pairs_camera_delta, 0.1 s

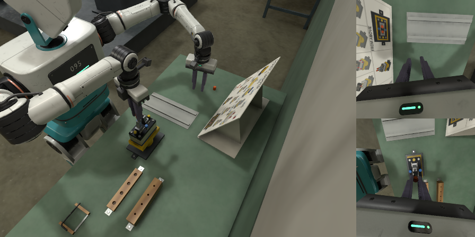R -154 -15 840, 0 60 80, 69 57 -43, 16. L 98 -152 1077, -2 61 79, -94 -28 20, 31. Base. Camera 882, 1 -60 -80

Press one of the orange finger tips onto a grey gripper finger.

R: position x=+0 y=+1 z=+0 rotation rx=+0.1 ry=+0.1 rz=-0.1 grip=-7 | L: position x=+35 y=-17 z=+35 rotation rx=+0.3 ry=-0.4 rz=-1.6 grip=+1 | base forward=+0 left=+0 turn_left=+0.0
